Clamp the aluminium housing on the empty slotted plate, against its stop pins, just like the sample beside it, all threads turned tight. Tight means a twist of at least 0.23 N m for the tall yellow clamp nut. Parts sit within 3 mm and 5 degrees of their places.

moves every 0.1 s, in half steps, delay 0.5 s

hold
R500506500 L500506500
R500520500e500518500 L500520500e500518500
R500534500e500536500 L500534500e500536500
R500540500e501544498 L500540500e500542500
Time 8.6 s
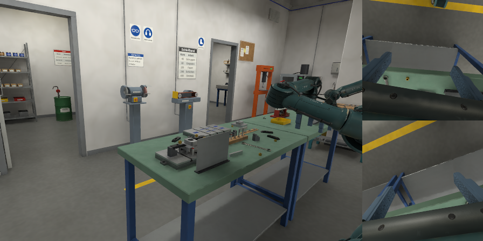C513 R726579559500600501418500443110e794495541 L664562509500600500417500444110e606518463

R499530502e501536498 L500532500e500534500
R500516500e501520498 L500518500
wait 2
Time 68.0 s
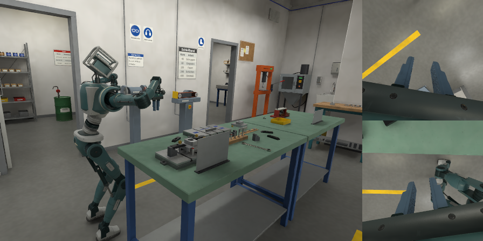C513 R462570637500600500444500417026e449543568 L341571771500600500401500514033e272543768

B510518465
B511520461
B512522457
B513523454
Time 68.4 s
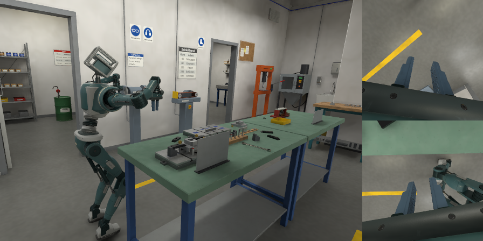C513 R460570635500600500440500420026e444543567 L347571775500600500402500519033e277543775

B514524451
B515526447
B516528443
B517530440
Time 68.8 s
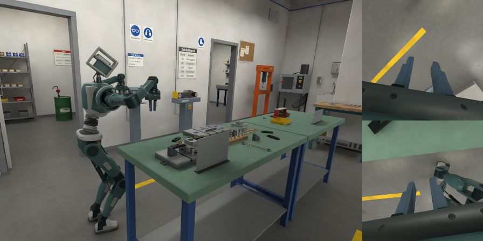C513 R456570631500600500432500427026e433543565 L357571782500600500404500529033e288543789

B517532438
B518533435
B519533432
B521535429
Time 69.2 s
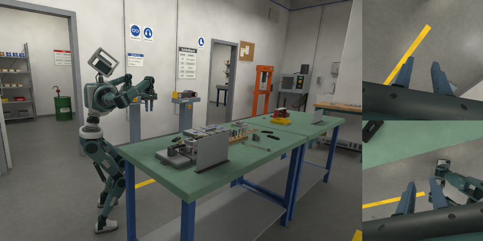C513 R450570626500600501422500437026e417543564 L374571790500600500409500542033e306543807

B521536428
B522537426
B522537424
B523538422
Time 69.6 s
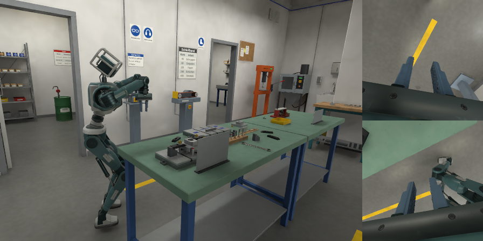C513 R442570623500600500413500450026e397543567 L393571797500600500417500556033e332543826

B523539422
B523539421
B523540420
B523540420
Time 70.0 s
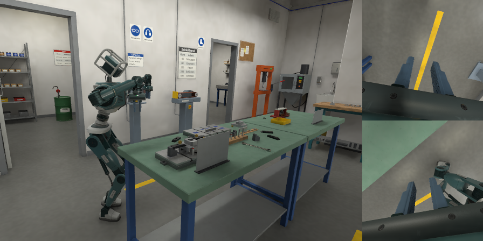C513 R431570620500600500405500470026e375543574 L419571800500600500431500572033e367543841

B524540419
B524540419
B524539420
B524539420
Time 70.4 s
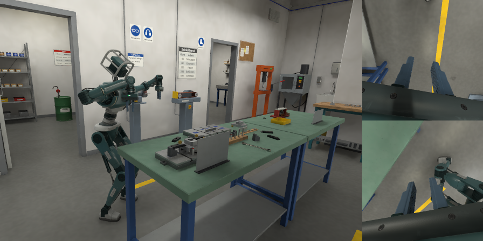C513 R416570619500600500400500495026e354543588 L452571796500600500452500588033e407543849

B523539420
B523539421
B522538423
B522538425
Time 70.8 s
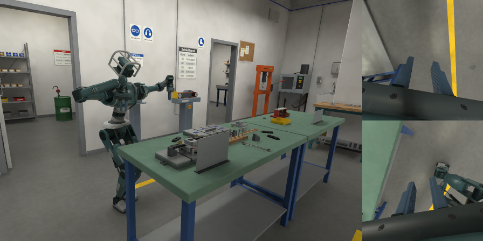C513 R404570622500600500402500519026e335543606 L480571785500600500474500597033e450543847

B521537426
B521536427
B520535430
B520534432
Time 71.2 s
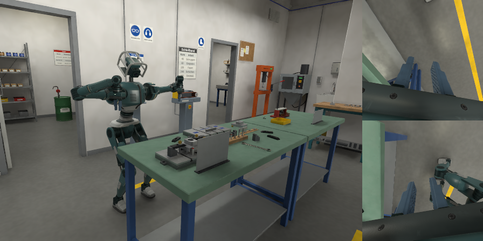C513 R392570627500600500409500542026e322543628 L505571768500600500497500600033e490543836

B519532435
B518531437
B517530441
B516529443
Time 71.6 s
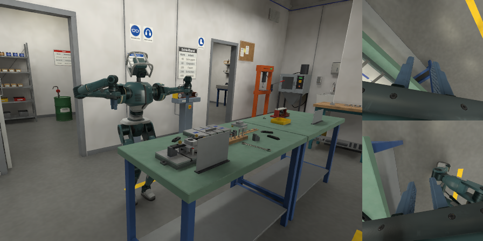C513 R383570635500600500420500561026e314543651 L524571747500600500519500598033e524543817

B515527446
B514525450
B513523454
B512521457
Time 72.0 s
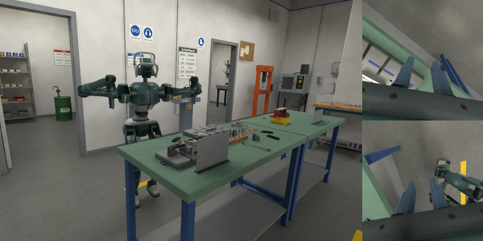C513 R376570642500600500434500575026e312543672 L536571726500600501538500592033e550543794

B511519461
B509518465
B508516469
B507514473
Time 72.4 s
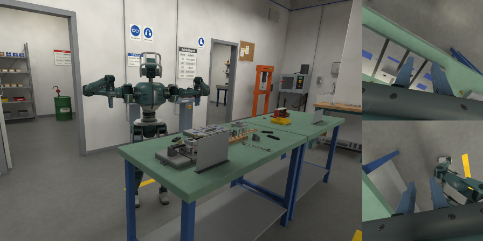C513 R372570649500600500445500584026e313543689 L543571709500600500551500586033e568543772

B506511478
B505509482
B504507486
B503505490
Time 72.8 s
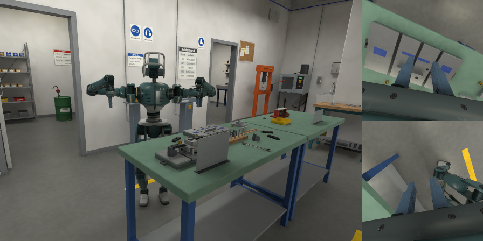C513 R369570656500600500457500590026e316543702 L546571692500600501562499578033e578543754

B501503494
hold
hold
hold
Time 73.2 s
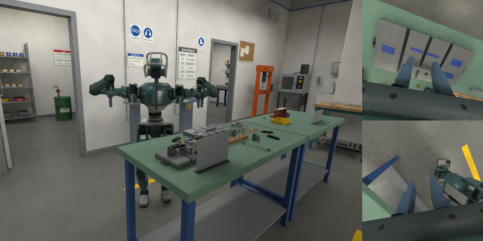C513 R368570660500600500463500593026e318543709 L547571683500600500567500574033e583543743

hold
hold
B506504496
B516511489
